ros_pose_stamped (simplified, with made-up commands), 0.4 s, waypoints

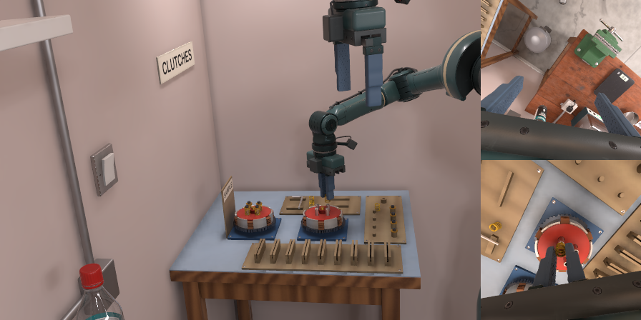R 371 -436 101, 0 0 -100, -38 93 0, 15. L 516 213 537, 0 0 -100, 0 100 0, 110. Base. Camera 823 1022 724, -14 -94 -31, -98 18 -9
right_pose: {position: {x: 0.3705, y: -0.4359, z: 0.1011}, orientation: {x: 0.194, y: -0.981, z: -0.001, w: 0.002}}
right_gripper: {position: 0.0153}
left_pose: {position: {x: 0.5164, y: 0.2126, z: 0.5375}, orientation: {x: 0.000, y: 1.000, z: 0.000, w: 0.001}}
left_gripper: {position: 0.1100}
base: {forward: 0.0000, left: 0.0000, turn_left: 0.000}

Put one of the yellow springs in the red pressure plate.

right_pose: {position: {x: 0.3703, y: -0.4356, z: 0.0835}, orientation: {x: 0.198, y: -0.980, z: -0.002, w: 0.005}}
right_gripper: {position: 0.0000}
left_pose: {position: {x: 0.5164, y: 0.2126, z: 0.5374}, orientation: {x: 0.000, y: 1.000, z: 0.000, w: 0.001}}
base: {forward: -0.0003, left: 0.0002, turn_left: 0.000}
